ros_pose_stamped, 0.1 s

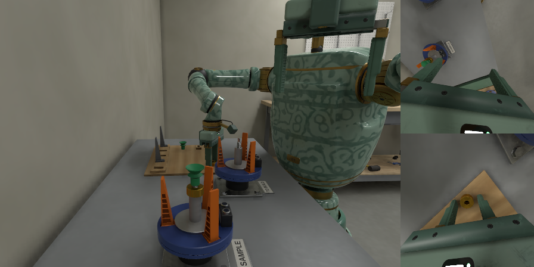R 441 -114 22, -1 0 -100, 80 59 -1, 46. L 525 354 313, 0 0 -100, -48 88 0, 110. Base. Camera 854 599 330, -44 -86 -24, -89 46 0
right_pose: {position: {x: 0.4408, y: -0.1145, z: 0.0221}, orientation: {x: -0.451, y: -0.893, z: 0.002, w: 0.003}}
right_gripper: {position: 0.0462}
left_pose: {position: {x: 0.5251, y: 0.3538, z: 0.3131}, orientation: {x: 0.247, y: -0.969, z: -0.002, w: 0.000}}
left_gripper: {position: 0.1100}
base: {forward: 0.0000, left: 0.0000, turn_left: 0.000}

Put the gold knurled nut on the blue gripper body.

right_pose: {position: {x: 0.4405, y: -0.1149, z: 0.0216}, orientation: {x: -0.451, y: -0.892, z: 0.002, w: 0.003}}
right_gripper: {position: 0.0062}
left_pose: {position: {x: 0.5252, y: 0.3539, z: 0.3130}, orientation: {x: 0.247, y: -0.969, z: -0.002, w: 0.000}}
base: {forward: 0.0000, left: 0.0001, turn_left: 0.000}
